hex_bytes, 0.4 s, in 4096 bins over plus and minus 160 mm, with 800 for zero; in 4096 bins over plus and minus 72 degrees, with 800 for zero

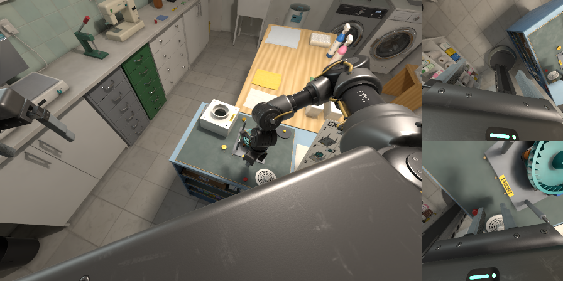R 186 658 297, 0 100 0, 65 0 76, 34. L -386 290 175, 0 100 0, 94 0 34, 110. Base. Head -20 58. Camera 743, 0 85 53, 100 0 0

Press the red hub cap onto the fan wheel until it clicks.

6F65A5935800800800AFE800800800800800800000800800800800800
